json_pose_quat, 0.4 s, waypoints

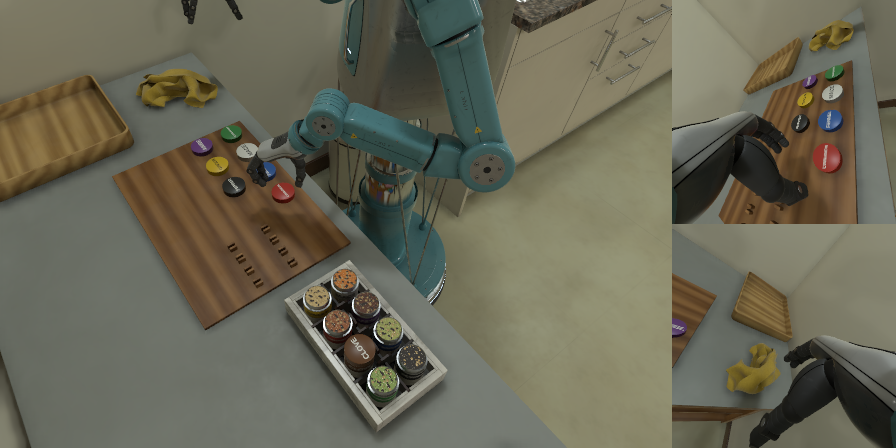R 429 -228 210, 0 0 -100, 100 0 0, 96, tips 15 -12 123, 21 106 124, 4 106 125. L 297 234 100, 0 1 -100, -96 27 0, 58, tips 15 -10 125, 21 -83 125, 4 -83 125. Base. Camera 266 938 841, -7 -61 -79, -99 12 0
{"right": {"position": [0.429, -0.228, 0.210], "rotation": [0.000, 0.707, 0.707, 0.000], "gripper": 0.096, "thumb": [0.015, -0.012, 0.123], "index": [0.021, 0.106, 0.124], "middle": [0.004, 0.106, 0.125]}, "left": {"position": [0.297, 0.234, 0.100], "rotation": [0.001, -0.606, 0.796, 0.002], "gripper": 0.058, "thumb": [0.015, -0.010, 0.125], "index": [0.021, -0.083, 0.125], "middle": [0.004, -0.083, 0.125]}, "base": [0.000, 0.000, 0.000]}

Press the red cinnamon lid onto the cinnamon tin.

{"right": {"position": [0.429, -0.229, 0.210]}, "left": {"position": [0.297, 0.192, 0.049], "rotation": [0.002, -0.607, 0.795, 0.001], "thumb": [0.015, -0.010, 0.124]}, "base": [-0.001, 0.000, 0.000]}
